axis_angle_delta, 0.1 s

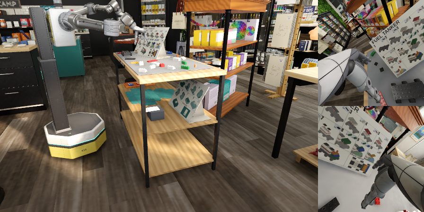R 623 -335 1005, 7 -2 -100, 98 -20 8, 74, tips 9 -10 133, 17 112 134, 7 47 80, -11 44 71. L 671 69 1126, 0 0 -100, -100 0 0, 104, tips 9 10 133, 25 -112 135, 7 -113 135, -11 -113 131. Base. Camera -261 -1978 1167, 50 78 -38, 84 -55 -2

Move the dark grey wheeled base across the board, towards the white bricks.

right position: -1.1 -0.5 -0.8; rotation: 0.18 0.56 -0.81 6.2; gripper: 7.4; thumb: 0.0 0.0 0.0; middle: 0.0 0.0 0.0; ring: 0.1 -0.1 0.0
left position: 0.0 0.0 0.0; rotation: -0.94 -0.34 0.10 0.1
